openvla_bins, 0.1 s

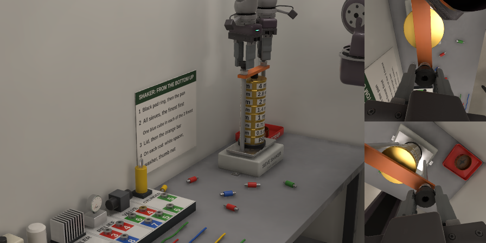R 265 -216 1970, 0 95 32, -18 -31 93, 35. L 191 -179 1863, 1 95 32, 68 23 -70, 34. Base. Camera 776, -1 -95 -32

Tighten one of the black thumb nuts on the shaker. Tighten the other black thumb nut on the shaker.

128 128 128 128 168 142 73 128 128 128 129 168 143 76 128 128 128
